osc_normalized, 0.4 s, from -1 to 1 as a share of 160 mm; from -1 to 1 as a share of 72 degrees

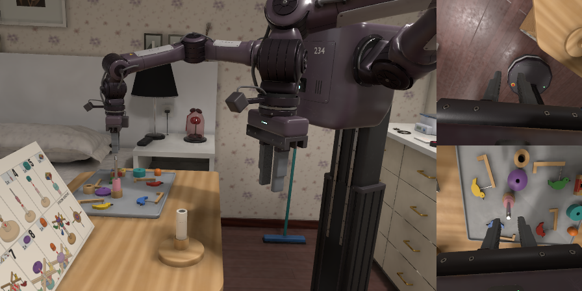R 568 -453 188, 0 0 -100, -34 -94 0, 28. L 457 282 308, 0 0 -100, 0 -100 0, 26. Base. Camera 822 745 520, -47 -85 -25, -88 47 4

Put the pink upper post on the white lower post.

[0.002, -0.015, -0.007, 0.002, 0.001, 0.000, 0.49, 0.001, -0.017, 0.004, 0.002, 0.001, 0.000, 0.53, 0.004, -0.010, 0.002]
